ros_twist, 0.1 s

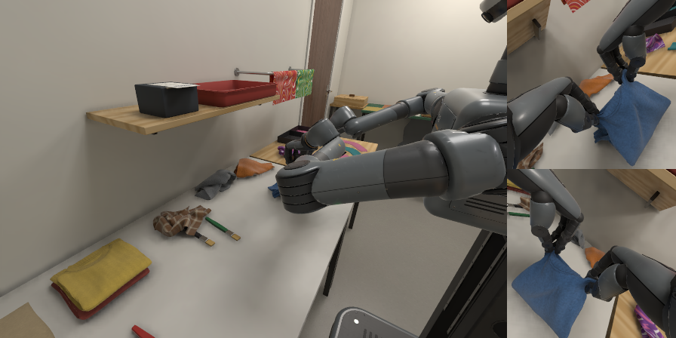R 521 -249 940, 13 11 -99, 95 26 15, 0, tips 15 39 123, 24 54 126, 6 51 125, -13 48 121. L 525 -140 940, 12 -14 -98, -91 39 -17, 0, tips 16 -36 124, 24 -50 125, 6 -51 127, -13 -47 121. Base. Camera 232 672 1317, 47 -77 -43, -85 -53 2

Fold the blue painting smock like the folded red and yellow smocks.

right_twist: {linear: {x: 0.033, y: -0.008, z: -0.023}, angular: {x: 0.00, y: 0.00, z: 0.00}}
right_gripper: {position: 0.000}
right_thumb: {thumb_x: 0.000, thumb_y: 0.000, thumb_z: 0.000}
right_index: {index_x: 0.000, index_y: 0.000, index_z: 0.000}
right_middle: {middle_x: 0.000, middle_y: 0.000, middle_z: 0.000}
right_ring: {ring_x: 0.000, ring_y: 0.000, ring_z: 0.000}
left_twist: {linear: {x: 0.033, y: -0.009, z: -0.022}, angular: {x: 0.00, y: 0.00, z: 0.00}}
left_gripper: {position: 0.000}
left_thumb: {thumb_x: 0.000, thumb_y: 0.000, thumb_z: 0.000}
left_index: {index_x: 0.000, index_y: 0.000, index_z: 0.000}
left_middle: {middle_x: 0.000, middle_y: 0.000, middle_z: 0.000}
left_ring: {ring_x: 0.000, ring_y: 0.000, ring_z: 0.000}
cmd_vel: {linear: {x: 0.000, y: 0.000}, angular: {z: 0.00}}
